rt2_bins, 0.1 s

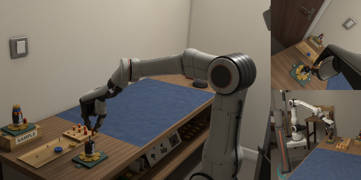R 437 -370 145, 4 -3 -100, 87 -50 5, 0, tips 21 51 176, 23 80 179, 9 64 90, -15 61 80, -31 59 72. Base. Camera 380 789 703, -9 -94 -33, -100 8 3

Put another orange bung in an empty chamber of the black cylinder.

0 128 127 124 128 128 128 255 128 128 128 128 128 128 128 128 128 128 128 128 128 128 128 128 128 128
